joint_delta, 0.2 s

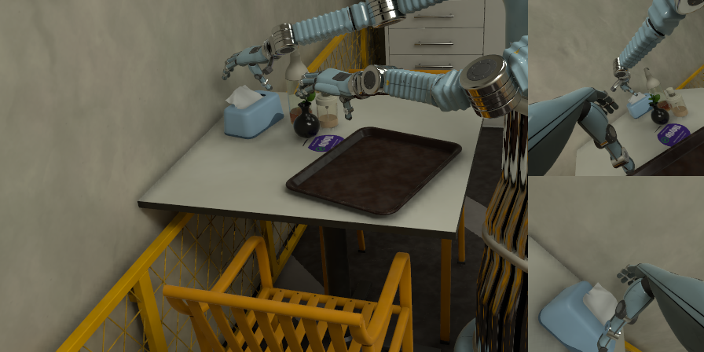R joints 32 61 -19 37 14 -45 49, 468 -783 165, -22 -24 -95, 53 -84 10, 108, tips 16 19 125, 27 178 116, 6 182 122, -14 179 114, -37 171 86. L joints 66 3 -76 72 45 -16 31, 412 -371 214, -7 -38 -92, -35 88 -33, 108, tips 16 -23 126, 25 -155 127, 7 -155 127, -11 -156 122, -28 -156 103. Torso joints 491. Camera 1143 1069 871, -30 -83 -47, -91 40 -12

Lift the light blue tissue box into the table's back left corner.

Rt500496499i500500500m500500500r500499501l500500500 Lt501500500i500499500
